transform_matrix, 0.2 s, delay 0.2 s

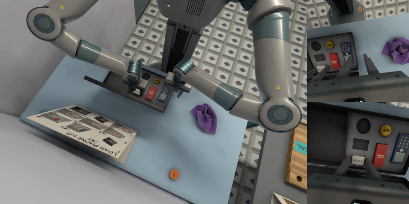R 423 -109 36, 0 0 -100, 1 100 0, 56. L 367 99 102, 0 0 -100, 1 100 0, 46. Base. Camera 715 96 903, -30 -10 -95, -39 92 3
right matrix: -1.000 0.007 -0.002 0.423 0.007 1.000 -0.001 -0.109 0.002 -0.001 -1.000 0.036; gripper: 0.056
left matrix: -1.000 0.011 -0.001 0.367 0.011 1.000 0.002 0.099 0.001 0.001 -1.000 0.102; gripper: 0.046
base: 0.000 0.000 0.000

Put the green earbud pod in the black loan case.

right matrix: -1.000 0.007 -0.002 0.406 0.007 1.000 0.000 -0.109 0.002 0.000 -1.000 0.079
left matrix: -1.000 0.011 0.000 0.367 0.011 1.000 0.003 0.100 0.000 0.003 -1.000 0.102
